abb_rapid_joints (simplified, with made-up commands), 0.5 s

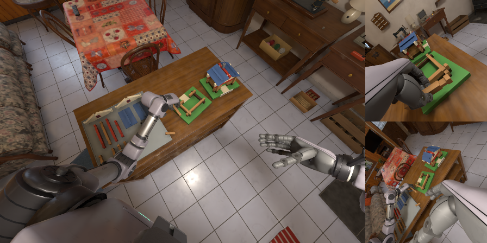R joints -35 128 120 12 36 167, 399 -174 428, -50 80 -33, 77 24 -59, 96, tips 15 -12 123, 26 105 124, 5 106 125, -16 106 122, -40 102 103. L joints 6 7 102 23 -70 -22, 515 260 98, 6 -3 -100, -91 40 -7, 8, tips 14 -35 124, 21 -58 125, 5 -58 124, -12 -43 56, -28 -40 51. Torso joints 770. Base. Head 30 69. Camera 209 28 837, 31 18 -93, 50 -87 0
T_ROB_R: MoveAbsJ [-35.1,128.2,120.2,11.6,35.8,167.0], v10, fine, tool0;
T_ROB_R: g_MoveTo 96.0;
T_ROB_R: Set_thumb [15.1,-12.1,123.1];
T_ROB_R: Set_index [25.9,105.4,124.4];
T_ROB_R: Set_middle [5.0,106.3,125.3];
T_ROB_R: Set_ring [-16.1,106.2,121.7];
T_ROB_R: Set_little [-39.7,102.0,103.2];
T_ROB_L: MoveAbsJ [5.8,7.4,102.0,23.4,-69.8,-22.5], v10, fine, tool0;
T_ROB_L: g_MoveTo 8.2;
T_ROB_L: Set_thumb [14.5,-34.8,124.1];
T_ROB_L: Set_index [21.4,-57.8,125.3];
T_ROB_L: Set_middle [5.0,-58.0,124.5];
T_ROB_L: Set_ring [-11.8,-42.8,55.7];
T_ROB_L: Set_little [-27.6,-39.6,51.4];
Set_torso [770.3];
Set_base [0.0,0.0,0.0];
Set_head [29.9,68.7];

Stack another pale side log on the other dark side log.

T_ROB_R: MoveAbsJ [-35.1,128.1,120.2,11.6,35.8,167.1], v10, fine, tool0;
T_ROB_R: Set_thumb [15.0,-12.0,123.1];
T_ROB_R: Set_ring [-16.1,106.2,121.8];
T_ROB_L: MoveAbsJ [28.6,-4.0,69.5,9.0,-58.7,-18.8], v400, fine, tool0;
T_ROB_L: g_MoveTo 0.0;
T_ROB_L: Set_thumb [18.5,-61.8,112.9];
T_ROB_L: Set_index [20.4,-43.0,119.6];
T_ROB_L: Set_middle [5.0,-46.5,118.3];
T_ROB_L: Set_ring [-11.6,-43.5,55.3];
T_ROB_L: Set_little [-27.5,-39.9,51.0];
Set_base [0.2,0.1,0.0];
